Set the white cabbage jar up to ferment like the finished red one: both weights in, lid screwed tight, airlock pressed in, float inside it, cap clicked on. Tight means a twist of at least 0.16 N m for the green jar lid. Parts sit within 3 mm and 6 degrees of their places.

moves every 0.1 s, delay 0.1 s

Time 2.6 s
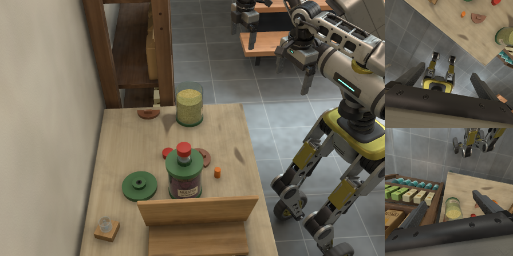C544 R540689558500600500546500411110e584653611 L568676477500600500454500589110e622636431

hold
R500498500 L500498500
R500492500e500492500 L500492500e500492500
R500484500e500483500 L500484500e500483500
R500477500e500478500 L500477500e500478500
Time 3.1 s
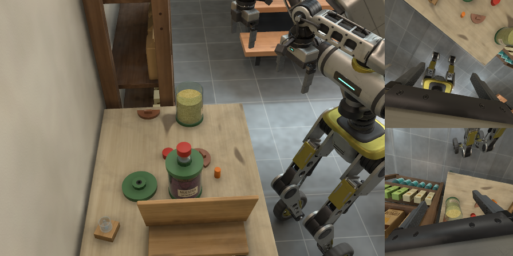C544 R540686558500600500546500411110e584652611 L568673477500600500454500589110e622635431

R500473500e500476498 L500473500e500478502
R500476500e500478499 L500476500e500479501
R500480500e500479500 L500479500e500480500
R500481500e500480500 L500481500e500480500
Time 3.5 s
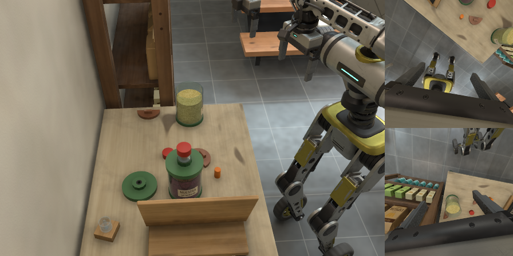C544 R540675558500600500546500411110e584642611 L569662477500600500454500589110e622625431

R500481500e500480500 L500481500e500480500
R500481500e500480500 L500481500e500480500
R500483500e500481501 L500483500e500480499
R500488500e499485502 L500489500e500483498
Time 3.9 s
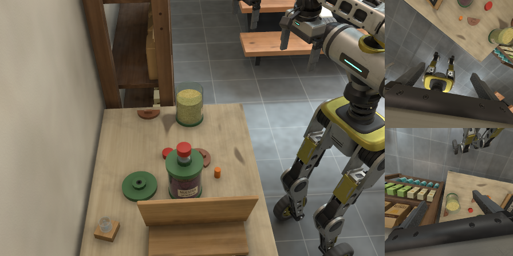C544 R540667558500600500546500411110e585633611 L568654477500600500454500589110e622616431

hold
hold
hold
hold
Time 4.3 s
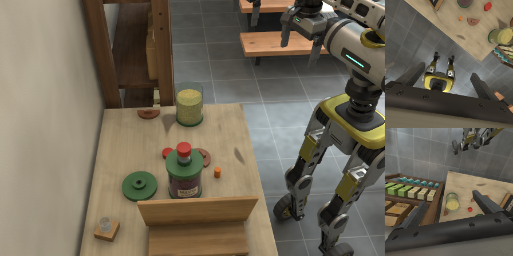C544 R540665558500600500546500411110e584629611 L568652477500600500454500589110e622612431

hold
R503511505500500500460 L500499500
R505524512500500500460
R506532516500500500460
R506535517500500500460
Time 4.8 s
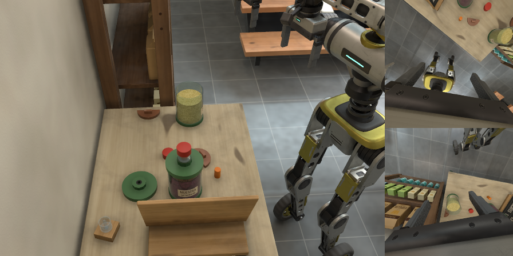C544 R541670560500600500546500411078e584635615 L568652477500600500454500589110e622612431

R506536515500500500465e504536517
R505540513e513522513
R505543512e521507510
R503547507500505500500
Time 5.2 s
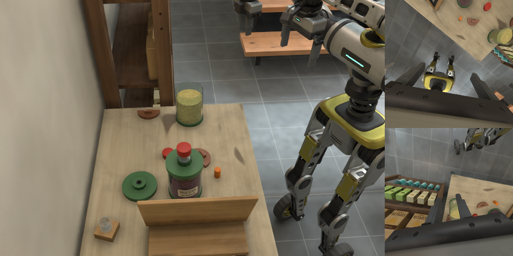C544 R543686567500600500546500411034e586650622 L568652477500600500454500589110e622612431

R498553497500514499500
R492555484500521499500
R486548471500525500500
R483539463500526500500
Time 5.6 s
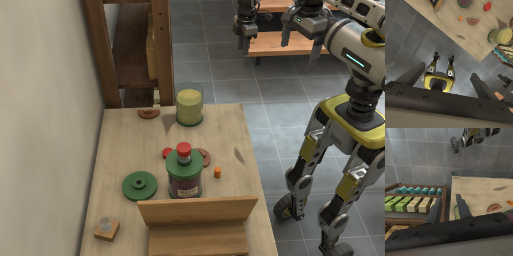C544 R543709565500600500529500404034e586652623 L569652477500600500454500589110e622612431

R482531461500526500500
R482525462500525500500e458567469
R480523459500526501500e463553461
R478523452500529501500e465545454
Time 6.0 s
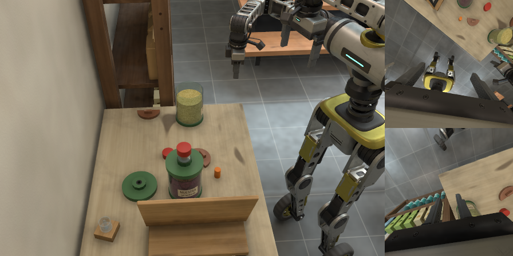C544 R535724549501600500491500400034e565680613 L568652477500600500454500589110e622612431

R477525447500532500500e467533450
R475525446500532500500e470519450
R474524446500531501500e476518449
R474523446500530501500e481518446
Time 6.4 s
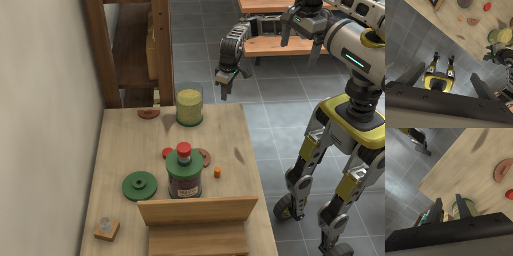C544 R525734527501600500448501415034e551695592 L568652477500600500454500589110e622612431

R475523445499526500500
R474523445499522500500
R475522446499515501500
R476522449499507501500
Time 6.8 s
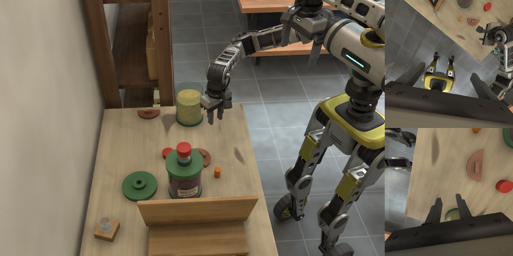C544 R513744503501600501419501441034e544701567 L568652477500600500454500589110e622612431

R479520457
R485517469
R491514481
R495510492
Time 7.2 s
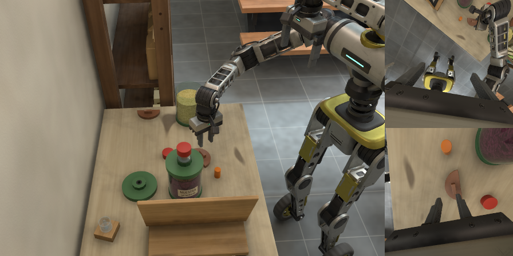C544 R505752485500600501415501447034e543701546 L568652477500600500454500589110e622612431

R498506499
hold
hold
hold
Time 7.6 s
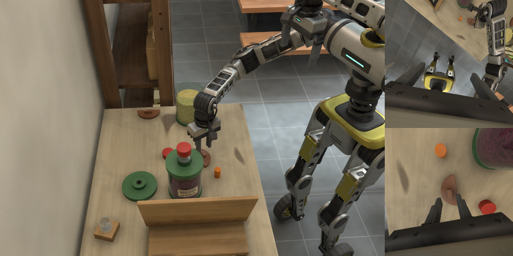C544 R504755483500600500415500447034e543701543 L568652477500600500454500589110e622612431

R499509500500501500500
R498517499
R498518499
R499514500
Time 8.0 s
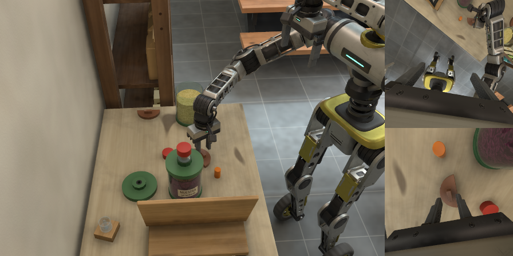C544 R503759483500600500415500447034e544702542 L568652477500600500454500589110e622612431

R500509500
R500505500
hold
hold
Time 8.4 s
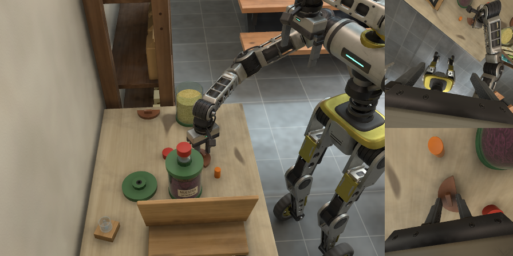C544 R503763483500600500415500447034e545703541 L568652477500600500454500589110e622612431

R500500500500500500466
hold
hold
hold
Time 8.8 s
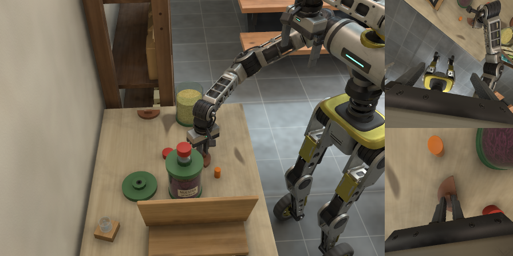C544 R503764483500600500415500447011e545704541 L568652477500600500454500589110e622612431

hold
hold
R500488503
R499474507500501500500
R497461516500504500500
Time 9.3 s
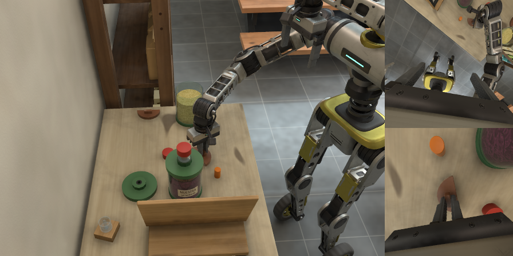C544 R503760483500600500415500447011e544703542 L568652477500600500454500589110e622612431

R496453525500507500500e492489525
R495448530500510500500e493488527
R496447532500511499500e493483526
R496447533500512499500e490470529
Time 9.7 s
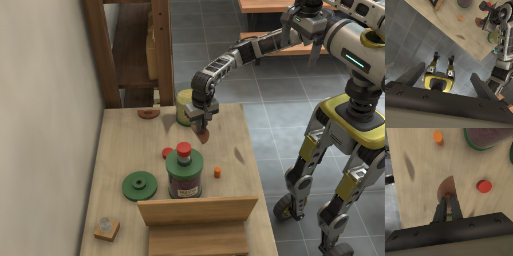C544 R501740494500600500409500458011e541698552 L568652477500600500454500589110e622612431

R496448534500513500500e490460533
R495456541500513500500e495460539
R494466549500513499500e502466543
R493480556500513499500e508477545
